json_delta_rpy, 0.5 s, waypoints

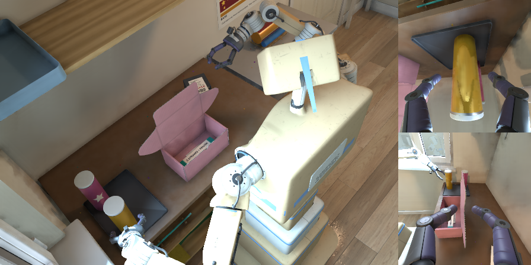R 469 -88 369, 9 93 -36, 100 -8 4, 28, tips 0 -23 146, 0 22 146. L 296 565 143, 73 -13 -67, 17 99 0, 93, tips 0 55 146, 0 -55 147. Base. Camera -313 601 1259, 51 -36 -79, -69 -72 -12

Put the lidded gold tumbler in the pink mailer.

{"right": {"position": {"x": 0.6, "y": 0.3, "z": -0.2}, "rotation": {"roll": 0.1, "pitch": 0.0, "yaw": 0.0}, "thumb": {"thumb_x": 0.0, "thumb_y": 0.1, "thumb_z": 0.3}, "index": {"index_x": 0.0, "index_y": -0.1, "index_z": 0.3}}, "left": {"position": {"x": 52.6, "y": -8.7, "z": -28.2}, "rotation": {"roll": 0.1, "pitch": 0.0, "yaw": 0.1}, "grip": 0.62, "thumb": {"thumb_x": 0.0, "thumb_y": -5.3, "thumb_z": 0.0}, "index": {"index_x": 0.0, "index_y": 9.9, "index_z": 0.0}}}
